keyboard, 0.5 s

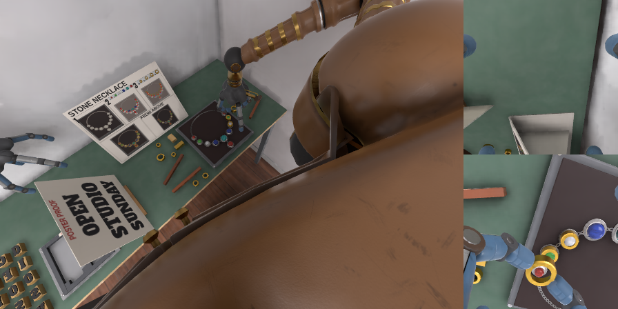R 13 713 556, 0 100 0, -96 0 -30, 27, tips 0 -23 162, 116 0 177, 0 24 161, -116 0 177. L -759 643 238, 15 98 14, -99 13 10, 190, tips 0 105 179, 105 0 179, 0 -105 179, -105 0 179. Base. Camera 811, 0 92 40, 100 0 0

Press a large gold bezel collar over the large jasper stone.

R> a12 f29 s111 x15 L> x1
